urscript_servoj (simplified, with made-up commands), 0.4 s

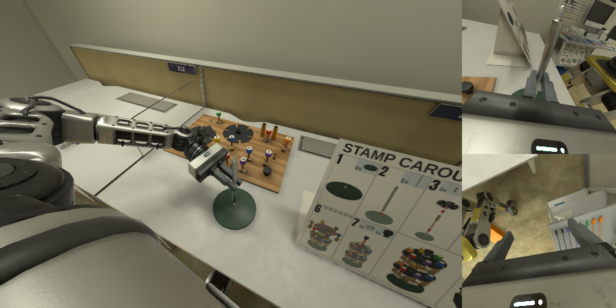R joints 105 33 64 108 72 102 34, 57 -572 282, 0 0 -100, 0 -100 0, 110. L joints 59 76 -89 111 -19 55 -110, 316 156 133, -12 -96 -24, -99 12 0, 11. Torso joints 351. Base. Head 31 45. Camera 110 43 477, 61 37 -70, 52 -85 0
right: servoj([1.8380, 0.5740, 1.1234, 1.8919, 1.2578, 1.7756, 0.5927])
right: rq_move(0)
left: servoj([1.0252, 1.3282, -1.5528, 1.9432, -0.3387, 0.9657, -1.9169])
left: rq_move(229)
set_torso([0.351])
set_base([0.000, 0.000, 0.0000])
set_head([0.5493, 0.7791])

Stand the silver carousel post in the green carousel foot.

left: servoj([1.0125, 1.3181, -1.5559, 1.9404, -0.3396, 0.9543, -1.9296])
left: rq_move(255)
set_base([0.000, 0.000, 0.0001])
set_head([0.5473, 0.7791])
